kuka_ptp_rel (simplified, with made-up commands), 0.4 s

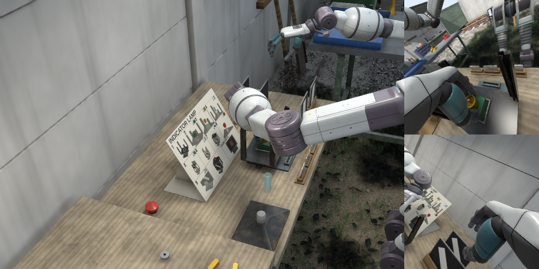R joints 32 64 -13 115 64 -43 6, 692 -355 1096, 39 19 -90, 82 38 43, 53, tips 22 22 153, 33 94 155, 9 95 154. L joints 85 22 -89 73 111 -77 -90, 653 -29 869, -1 2 -100, 71 71 1, 39, tips 21 -28 153, 33 -88 155, 9 -88 154. Torso joints 532. Base. Camera 170 1526 2029, 37 -73 -57, -91 -41 -6

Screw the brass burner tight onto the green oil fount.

R: PTP_REL {A1 -0.18, A2 -0.07, A3 -0.13, A4 -0.23, A5 0.09, A6 0.15, A7 -0.21}
R: GRIP(52.9)
L: PTP_REL {A1 0.98, A2 8.51, A3 -4.59, A4 13.84, A5 -11.62, A6 25.53, A7 40.68}
L: GRIP(38.9)
SET_torso({t1 1.1})
